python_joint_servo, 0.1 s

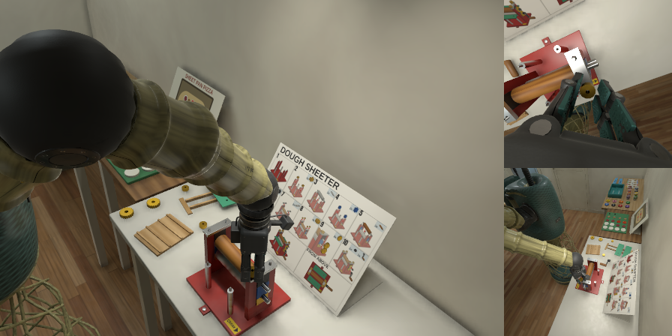R joints 146 37 12 120 -59 -45 65, 627 -330 195, 0 0 -100, -44 -90 0, 29. Torso joints 717. Base. Camera 341 -882 913, 36 73 -58, 91 -42 3
arm.servo_j([2.550, 0.638, 0.215, 2.089, -1.036, -0.778, 1.141])
arm.gripper.move(0.029)
torso.move(0.717)
base.move(0.000, 0.000, 0.000)

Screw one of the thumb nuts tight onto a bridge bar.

arm.servo_j([2.522, 0.721, 0.289, 2.087, -1.118, -0.857, 0.707])
